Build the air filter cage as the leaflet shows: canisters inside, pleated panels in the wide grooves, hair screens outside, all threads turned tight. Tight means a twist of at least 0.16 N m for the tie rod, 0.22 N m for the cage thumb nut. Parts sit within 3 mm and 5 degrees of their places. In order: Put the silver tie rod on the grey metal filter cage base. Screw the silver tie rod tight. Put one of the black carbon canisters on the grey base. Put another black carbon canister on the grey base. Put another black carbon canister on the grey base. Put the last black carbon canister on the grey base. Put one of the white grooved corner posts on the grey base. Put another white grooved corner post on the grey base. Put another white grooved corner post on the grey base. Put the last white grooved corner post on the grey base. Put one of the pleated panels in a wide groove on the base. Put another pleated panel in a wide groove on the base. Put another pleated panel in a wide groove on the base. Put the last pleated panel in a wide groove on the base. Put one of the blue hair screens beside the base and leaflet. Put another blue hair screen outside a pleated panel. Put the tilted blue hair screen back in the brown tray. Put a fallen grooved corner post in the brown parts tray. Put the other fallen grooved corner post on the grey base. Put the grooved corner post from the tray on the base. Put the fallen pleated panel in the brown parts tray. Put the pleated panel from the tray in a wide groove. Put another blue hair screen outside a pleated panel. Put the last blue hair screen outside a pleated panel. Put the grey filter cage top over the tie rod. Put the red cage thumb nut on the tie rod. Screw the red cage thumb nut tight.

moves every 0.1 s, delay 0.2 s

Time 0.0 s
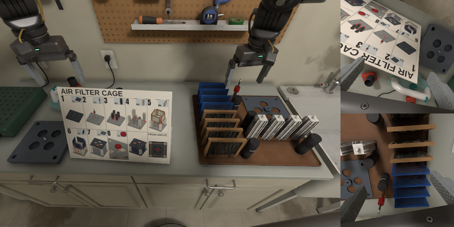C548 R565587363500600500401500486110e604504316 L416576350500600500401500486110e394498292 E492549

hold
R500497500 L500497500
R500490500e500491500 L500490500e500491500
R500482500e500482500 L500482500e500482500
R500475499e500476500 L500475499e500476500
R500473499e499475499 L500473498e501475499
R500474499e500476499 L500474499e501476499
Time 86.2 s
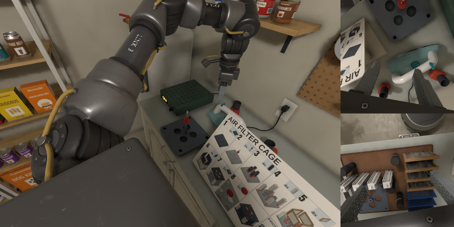C543 R617589192500600500441500581110e615513131 L554601386500600500528500596056e497519367 E554543

B500500442
B500500436
B500500430
L501499499 B500500427
R500500498 L501499499500501500500 B500500423
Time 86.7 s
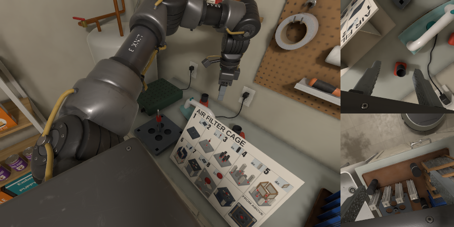C543 R617589192500600500441500581110e614513131 L554601386500600500528500596056e497519367 E554543

B500500422
B500500419
B500500418
B500500417
B500500418
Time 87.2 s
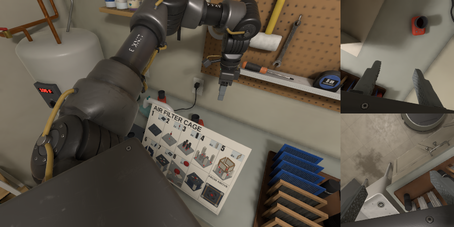C543 R616589192500600500441500581110e614513131 L554601386500600500529500596056e497519367 E554543

B500500419
B500500421
B500500423
B500500427
B500500432
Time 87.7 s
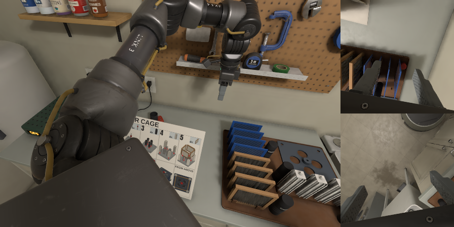C543 R616589192500600500441500581110e614513131 L554601386500600500529500596056e497519367 E554543

B500500437
B500500442
R499500501 B500500448
L499500500 B500500456
R500500501 L498500501 B500500463
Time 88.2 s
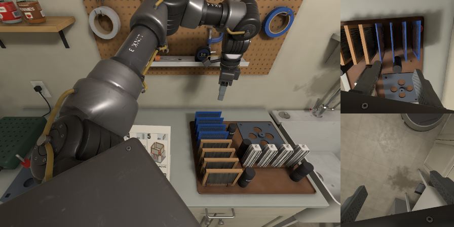C543 R616589192500600500441500581110e614513131 L554601386500600500529500596056e497519368 E554543

B500500470
B500500479
L499500501500499500500 B500500486
R500499502 L498500501
hold
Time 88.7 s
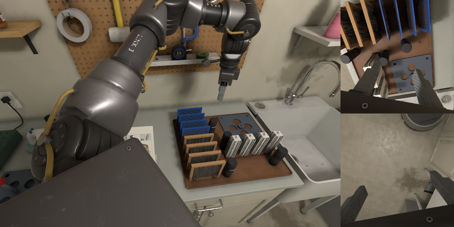C543 R617589192500600500441500581110e614513132 L554601386500600500528500596056e497519368 E554543

hold
hold
hold
hold
L499510504
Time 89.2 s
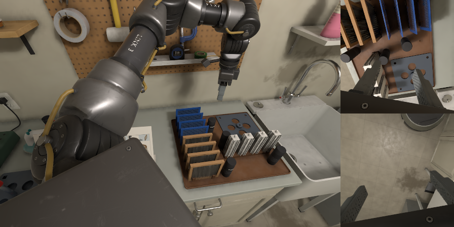C543 R617589192500600500441500581110e615513132 L554601386500600500528500596056e497519368 E554543

L498523510500499500500
L497538517500498500500
L497548521500497500500
L498553520
L498551515500498500500
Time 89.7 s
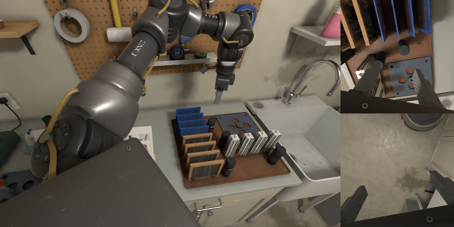C543 R617589192500600500441500581110e615513132 L553614392500600500526500597056e498528370 E554543

L499540507
L499527502
L500513500
hold
hold
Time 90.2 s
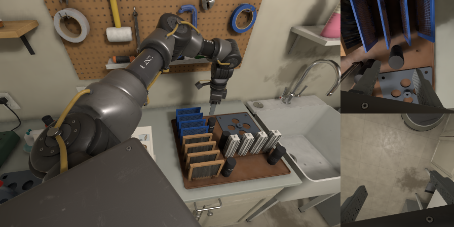C543 R617589192500600500441500581110e614513132 L552632396499600500524500597056e501539372 E554543

hold
L504511499500500499500
L508523498
L509535497
L509539498
L505535499
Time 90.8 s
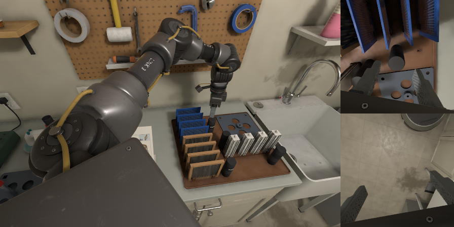C543 R617589192500600500441500581110e615513132 L554638396500600500524500597056e504545372 E554543

L502523500
L499511500
hold
hold
L500500500500500500472
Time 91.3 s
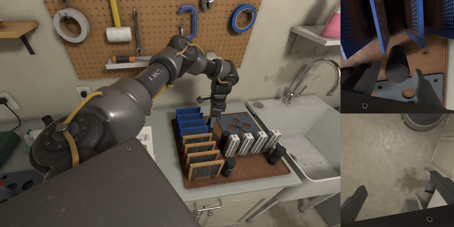C543 R617589192500600500441500581110e614513132 L556651395500600500524500597056e507553370 E554543

hold
hold
hold
hold
hold
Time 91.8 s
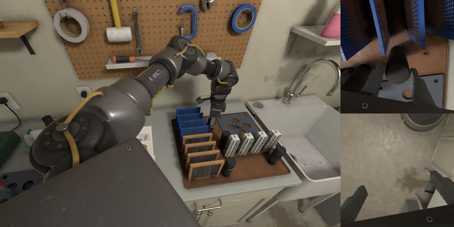C543 R617589192500600500441500581110e614513132 L556651395500600500524500597039e506553370 E554543

hold
hold
L500488500
L500475500
L500459500
L500448499
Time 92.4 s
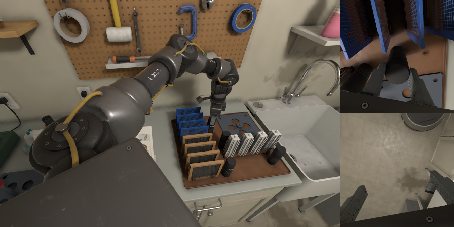C543 R617589192500600500441500581110e614513131 L556647395500600500524500597038e505550371 E554543

L500440499
L500439500
L500439500
L500439500500501500500e499462491
L500439499500503500500e501460488
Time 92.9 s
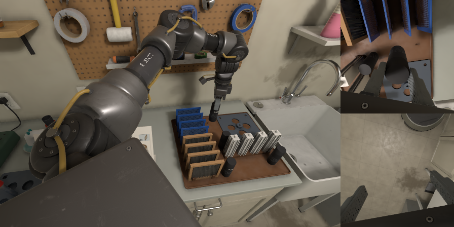C543 R617589192500600500441500581110e614513132 L556618395501600500524500597038e502533370 E554543

L500439499500505500500e504458484
L498439498500508500500e504458482
L495441496500510501500e501458479
L485451489500510501500e485462485
L475463483500510500500e470466492
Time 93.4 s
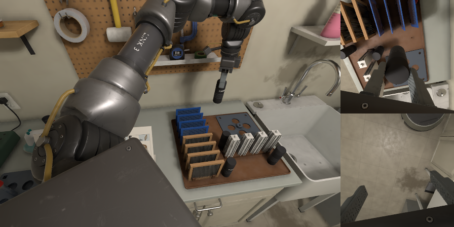C543 R617589192500600500441500581110e614513132 L555587395501600500534500594038e502512362 E554543

L473480482500508500500e466476498
L478492486500506500500e474486500
L488499492
hold
hold
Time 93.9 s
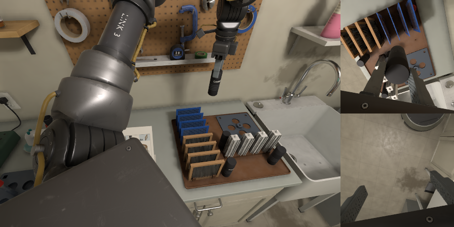C543 R617589192500600500441500581110e615513132 L545577387501600501546499589038e489501361 E554543

hold
hold
B500500501
B500500506
B500500514
